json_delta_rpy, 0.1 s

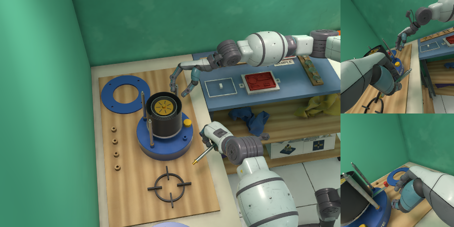R 759 -455 915, 47 60 -64, 78 -62 0, 29, tips 22 33 153, 30 82 155, 6 83 154. L 655 -169 942, 2 -17 -98, -55 82 -15, 5, tips 22 -45 153, 29 -71 154, 6 -71 154. Base. Camera 852 490 2049, -3 -59 -81, -100 7 -1

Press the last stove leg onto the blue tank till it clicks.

{"left": {"position": {"x": 0.5, "y": -0.2, "z": 3.8}, "rotation": {"roll": -1.1, "pitch": 2.8, "yaw": 3.0}, "grip": 0.00}}
